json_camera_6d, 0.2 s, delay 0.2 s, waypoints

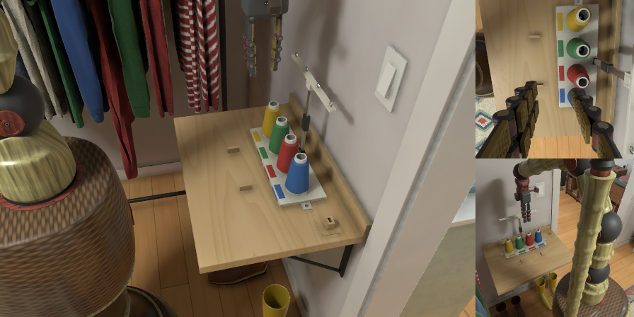R 59 -223 927, 2 74 68, 98 -16 15, 42. Base. Camera 786, 0 -74 -67
{"arm": {"position": [0.059, -0.223, 0.927], "rotation": [-0.218, -0.658, 0.721, 0.976, -0.159, 0.150], "gripper": 0.042}, "base": [0.000, 0.000, 0.000]}

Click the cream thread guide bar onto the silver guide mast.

{"arm": {"position": [0.057, -0.223, 0.927], "rotation": [-0.213, -0.654, 0.726, 0.977, -0.150, 0.152], "gripper": 0.042}, "base": [0.001, 0.000, 0.000]}
